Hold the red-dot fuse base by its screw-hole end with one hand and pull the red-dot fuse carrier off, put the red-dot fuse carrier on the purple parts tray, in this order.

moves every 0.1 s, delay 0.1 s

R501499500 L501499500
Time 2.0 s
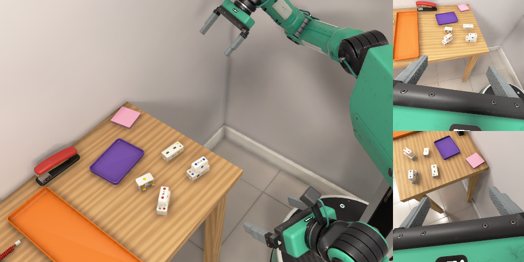C548 R518702519438567460441492580110e604730581 L540691361450557565583508556110e619727290

R499501495500499500500 L498502502500501500500
R496504486500497500500 L493506505500502500500
R491509473499494500500 L484512510500505499500
R486513461498491500500 L476518516499508499500
R482517454498489500500 L470523520499509499500
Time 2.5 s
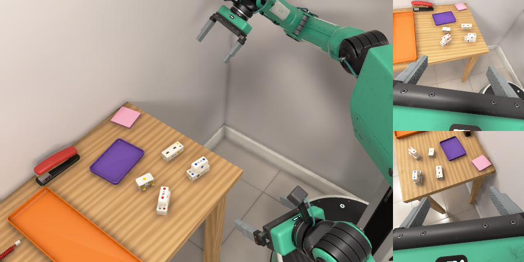C548 R514706508441567455434493575110e601725583 L533696366456558568587508549110e613729294

R482517452498489500495 L469524521499509499496
R486514459498490500500 L475520518499508499500
R492509472498493500500 L484513512499506500500
R495505481498495501500 L489508507500504500500
R496504483498496501500e492471502 L491507506500503500500
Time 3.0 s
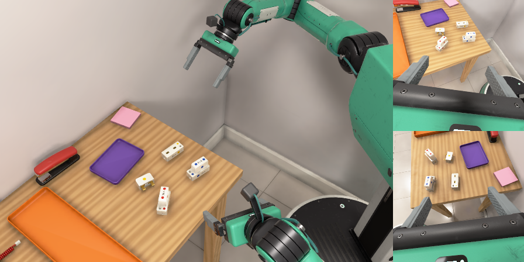C548 R507713490449566445423495564105e594705586 L521706374467560573593506537106e603732302

R495505484499497500500e488481499 L490508507500503500500
R494505485499497500490e484509493 L489509507499503500491
R490509475498494500500e470546479 L482515511499505499500
R485516461498490500491e456561465 L474521517499508499488
R482519452498489500500e454556459 L469528520499509499500
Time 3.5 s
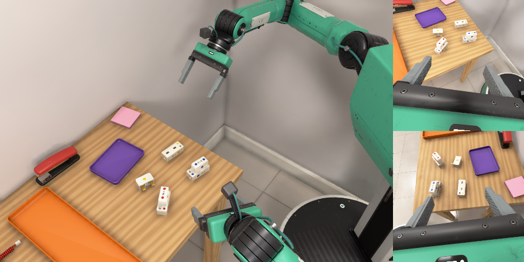C548 R501719477456565438417497556086e581715578 L512714380475561575596506527088e596732310

R482519451498489500490 L469528519499510499491
R484520453498489501500 L472528518499510499500
R484521454498489501491 L473529519499509499491
R484523455498489500500 L473530519499509499500
R484524455498489500490 L473531518499509499491
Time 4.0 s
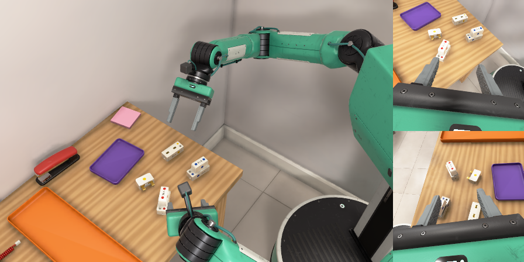C548 R491731451471562427407499537067e562734556 L495730391491563577600503509070e583731325

R484525456498489500500 L473532517499509499500
R484525457498489500493 L473532517499509500495
R485525459498490500500 L476531515499509500500
R486524463498491501500 L480528513498508499500
R490519472498493501500 L485521510499506500500
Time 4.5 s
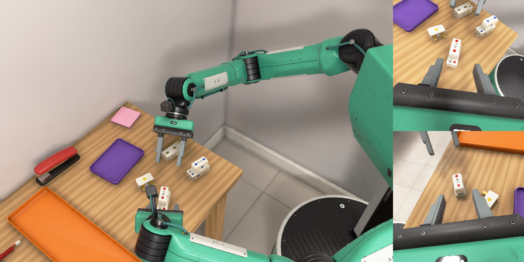C548 R483745428486560421401500517050e552743534 L481748400507564576600500491056e570722345

R494512482499495500500 L491513506499503500500
R498505492 L497506502499501500500
R500501497
hold
hold
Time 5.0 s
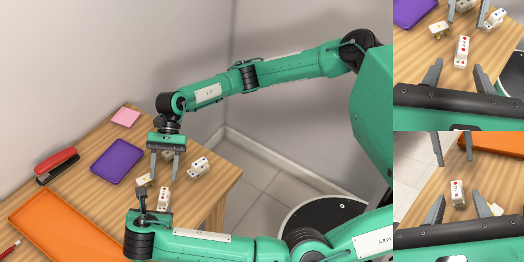C548 R481749423490559420401500512050e550744529 L478752401510565576599500487056e566717352

hold
hold
R502498500 L503498499
L504497499
R502498499
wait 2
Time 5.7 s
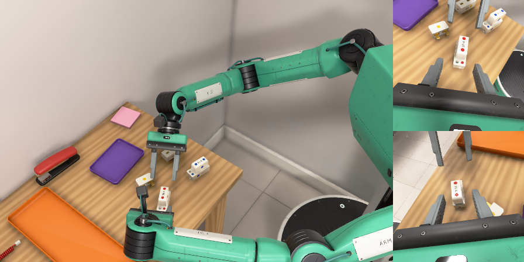C548 R481749423490559420401500513050e550744529 L479751401510565575599500488056e567718351

hold
R503506491 L506510508
R504513483500501500500 L509522516500501500500
R502518481 L509528519
R500517483 L507524517
